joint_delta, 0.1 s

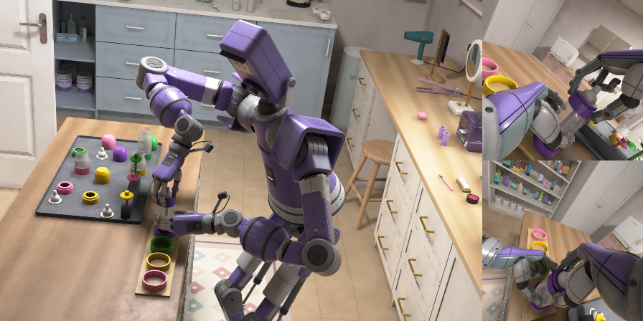R joints 131 36 -108 136 55 -66 85, 404 -11 140, 0 1 -100, 90 44 0, 46, tips 13 16 124, 24 76 125, 7 78 125, -10 42 56. L joints 41 51 -58 131 -17 -29 137, 403 -6 79, 16 -94 -31, -99 -17 0, 49, tips 15 -15 124, 24 -79 126, 6 -79 126, -11 -43 56. Torso joints 438. Base. Camera 1128 1507 1155, -48 -75 -46, -86 49 10

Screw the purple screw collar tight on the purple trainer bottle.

R492468512502498423600485t506536490i497482496m499480494r500500500 L496499503501496498502485t503463489i499519496m500519495r500500500 B500500500
